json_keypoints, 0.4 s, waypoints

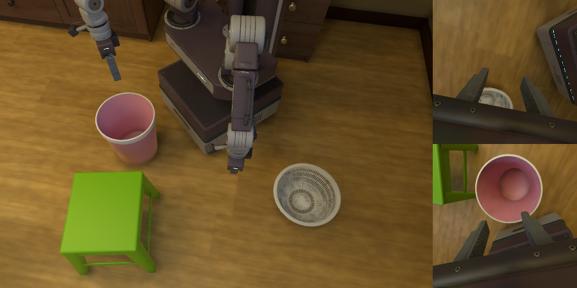R 422 -57 499, 4 17 -98, -22 -96 -17, 58. L 254 431 397, -13 -16 -98, -65 -73 20, 58. Camera 609 800 1405, -30 -40 -87, -82 58 1
{"right": {"points": [417.3, -77.2, 617.0, 430.5, -19.2, 505.7, 413.4, -94.3, 492.1]}, "left": {"points": [268.8, 449.4, 514.5, 228.2, 402.0, 404.8, 279.1, 459.1, 389.1]}}

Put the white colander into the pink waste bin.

{"right": {"points": [372.9, -159.2, 579.6, 402.3, -92.9, 476.3, 372.3, -161.4, 453.4]}, "left": {"points": [252.6, 515.8, 407.5, 180.5, 488.7, 307.5, 249.3, 515.1, 281.4]}}
